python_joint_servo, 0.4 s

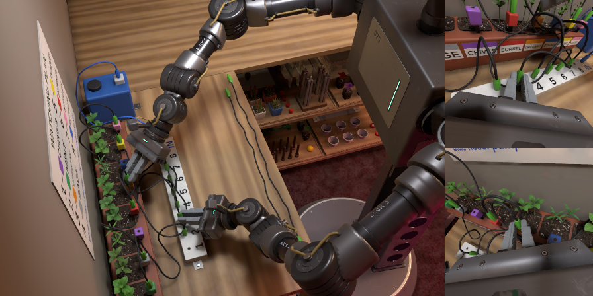R joints 81 13 -101 65 -22 -13 97, 763 -2 149, 63 49 -60, 61 -79 0, 11. L joints 68 28 -121 94 26 -43 82, 636 93 52, 82 -38 -42, -42 -91 0, 11. Torso joints 787. Camera 631 745 1196, -10 -60 -79, -99 17 -1
right.servo_j([1.410, 0.224, -1.771, 1.131, -0.376, -0.229, 1.699])
right.gripper.move(0.011)
left.servo_j([1.186, 0.486, -2.106, 1.644, 0.455, -0.757, 1.436])
left.gripper.move(0.011)
torso.move(0.787)

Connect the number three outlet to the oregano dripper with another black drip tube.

right.servo_j([1.401, 0.213, -1.775, 1.105, -0.384, -0.214, 1.695])
right.gripper.move(0.000)
left.servo_j([1.181, 0.480, -2.102, 1.628, 0.425, -0.747, 1.456])
left.gripper.move(0.000)
torso.move(0.786)
